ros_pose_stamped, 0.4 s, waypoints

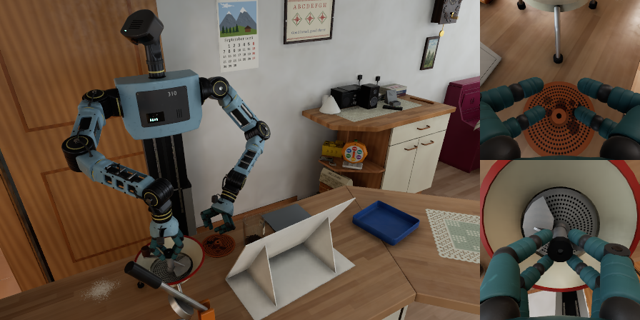R 556 -122 1056, 0 0 -100, -29 -96 0, 17, tips 19 -16 131, 19 17 131, -19 16 131, -19 -16 131. L 439 55 980, 39 -64 -66, -85 -52 0, 32, tips 19 25 109, 19 -24 109, -19 -24 109, -19 25 109. Base. Camera 1368 -198 1765, -83 34 -45, 40 92 -4
right_pose: {position: {x: 0.5559, y: -0.1224, z: 1.0557}, orientation: {x: -0.989, y: 0.148, z: 0.001, w: 0.001}}
right_gripper: {position: 0.0173}
right_thumb: {thumb_x: 0.0187, thumb_y: -0.0161, thumb_z: 0.1311}
right_index: {index_x: 0.0186, index_y: 0.0174, index_z: 0.1313}
right_middle: {middle_x: -0.0186, middle_y: 0.0162, middle_z: 0.1315}
right_ring: {ring_x: -0.0186, ring_y: -0.0161, ring_z: 0.1312}
left_pose: {position: {x: 0.4388, y: 0.0554, z: 0.9802}, orientation: {x: 0.795, y: -0.448, z: 0.357, w: 0.200}}
left_gripper: {position: 0.0322}
left_thumb: {thumb_x: 0.0186, thumb_y: 0.0246, thumb_z: 0.1088}
left_index: {index_x: 0.0186, index_y: -0.0238, index_z: 0.1094}
left_middle: {middle_x: -0.0186, middle_y: -0.0245, middle_z: 0.1093}
left_ring: {ring_x: -0.0186, ring_y: 0.0246, ring_z: 0.1088}
base: {forward: 0.0000, left: 0.0000, turn_left: 0.000}

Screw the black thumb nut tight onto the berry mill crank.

right_pose: {position: {x: 0.5560, y: -0.1224, z: 1.0560}, orientation: {x: -0.989, y: -0.151, z: 0.002, w: 0.000}}
right_gripper: {position: 0.0208}
right_thumb: {thumb_x: 0.0187, thumb_y: -0.0183, thumb_z: 0.1313}
right_index: {index_x: 0.0186, index_y: 0.0184, index_z: 0.1313}
right_middle: {middle_x: -0.0186, middle_y: 0.0193, middle_z: 0.1312}
right_ring: {ring_x: -0.0186, ring_y: -0.0187, ring_z: 0.1311}
left_pose: {position: {x: 0.4388, y: 0.0553, z: 0.9802}, orientation: {x: 0.795, y: -0.448, z: 0.358, w: 0.200}}
left_gripper: {position: 0.0321}
left_thumb: {thumb_x: 0.0186, thumb_y: 0.0247, thumb_z: 0.1088}
left_index: {index_x: 0.0186, index_y: -0.0243, index_z: 0.1087}
left_middle: {middle_x: -0.0186, middle_y: -0.0248, middle_z: 0.1094}
left_ring: {ring_x: -0.0186, ring_y: 0.0241, ring_z: 0.1088}
base: {forward: 0.0000, left: 0.0001, turn_left: 0.000}
